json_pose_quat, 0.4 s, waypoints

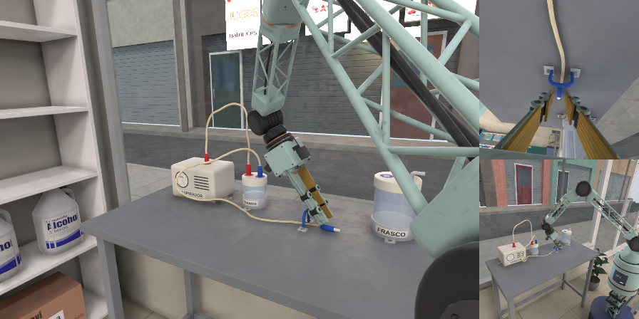R 341 -651 51, -57 3 -82, -6 -100 0, 32. Base. Camera 136 188 435, 49 -84 -24, -87 -50 -3
{"arm": {"position": [0.341, -0.651, 0.051], "rotation": [0.008, -0.953, 0.031, 0.300], "gripper": 0.032}, "base": [0.000, 0.000, 0.000]}

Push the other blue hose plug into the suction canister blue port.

{"arm": {"position": [0.335, -0.652, 0.028], "rotation": [0.011, -0.952, 0.030, 0.305]}}
